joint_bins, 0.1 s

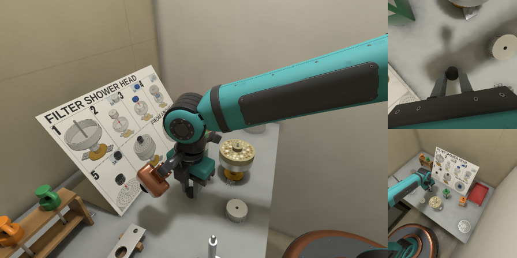R joints -13 -2 114 0 68 -71, 599 127 40, -1 0 -100, -99 10 1, 27. Camera 430 411 458, 41 -73 -56, -88 -48 -1

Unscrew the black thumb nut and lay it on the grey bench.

128 129 129 128 126 128 1
